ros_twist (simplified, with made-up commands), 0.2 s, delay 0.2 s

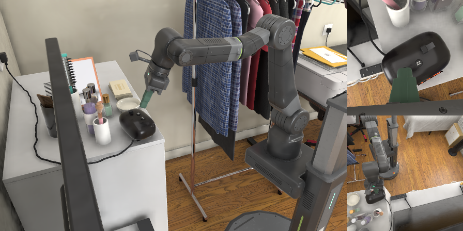R 208 615 129, 17 38 -91, 91 -42 0, 0. Camera -579 1009 643, 71 -46 -54, -56 -83 -2

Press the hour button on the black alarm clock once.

twist: {linear: {x: -0.042, y: -0.121, z: 0.116}, angular: {x: 0.00, y: 0.00, z: -0.02}}
gripper: {position: 0.044}
